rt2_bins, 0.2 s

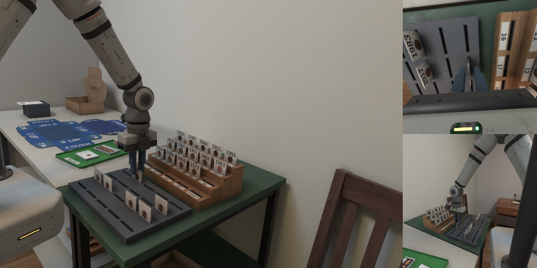R 157 444 876, 0 -1 -100, 22 98 -1, 17. Base. Camera 733 -133 1238, -50 82 -28, 84 54 8

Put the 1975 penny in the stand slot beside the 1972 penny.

0 128 127 124 128 128 128 227 128 128 128
